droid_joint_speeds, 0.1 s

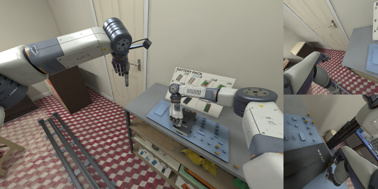R joints 91 51 -109 80 120 -99 -137, 475 -328 43, 0 1 -100, -96 29 0, 8, tips 17 30 106, 18 64 108, 6 44 74, -10 40 66, -22 39 59. L joints 112 11 -84 82 -105 91 -110, 589 -39 341, 0 0 -100, -100 0 0, 96, tips 15 12 123, 21 -106 124, 4 -106 125, -13 -107 122, -28 -104 102. Torso joints 682. Base. Camera 136 -19 560, 79 -18 -58, -23 -97 0

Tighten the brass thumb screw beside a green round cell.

[0.00, -0.01, 0.00, 0.00, 0.00, 0.00, 0.01, 0.92, 0.000, 0.000, 0.000, 0.000, 0.000, 0.000, 0.000, 0.000, 0.000, 0.000, 0.000, 0.000, 0.000, 0.000, 0.000, 0.00, 0.01, 0.00, 0.01, 0.00, -0.01, -0.01, 0.00, 0.000, 0.000, 0.000, 0.000, 0.000, 0.000, 0.000, 0.000, 0.000, 0.000, 0.000, 0.000, 0.000, 0.000, 0.000, 0.000, 0.000, 0.000, 0.00]
